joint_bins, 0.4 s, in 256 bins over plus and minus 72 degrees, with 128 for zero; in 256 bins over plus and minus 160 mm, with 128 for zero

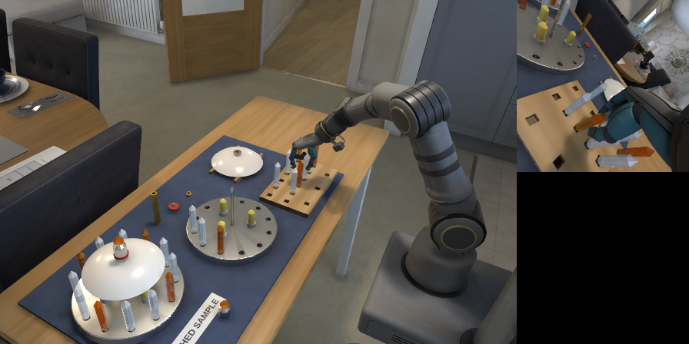R joints -13 26 -53 111 72 49 -95, 474 -168 919, 0 0 -100, 97 23 0, 15, tips 13 20 105, 13 59 106, 5 37 62. Torso joints 509. Base. Camera 143 774 1607, 36 -72 -59, -88 -47 4

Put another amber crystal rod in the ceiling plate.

128 128 128 128 128 128 128 29 128 131 128 128 124 128 128 128 128 128 128 128 128
